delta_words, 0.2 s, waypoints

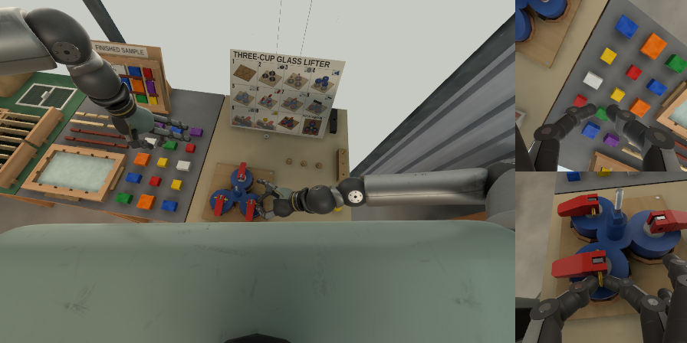R 9 663 185, -69 71 15, 20 -1 98, 4, tips 0 -12 145, 23 79 145, 0 10 146, -23 78 145. L -314 500 327, 0 100 0, -95 0 -31, 10, tips 0 15 145, 23 -102 129, 0 -13 146, -23 -102 129. Base. Camera 722, 0 91 42, 100 0 0

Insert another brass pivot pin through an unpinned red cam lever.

R right 0 open 4t500499500i500500500m500501500r500500500 L right 1 open 1t500500499i500499500m500500500r500500500 B500500500
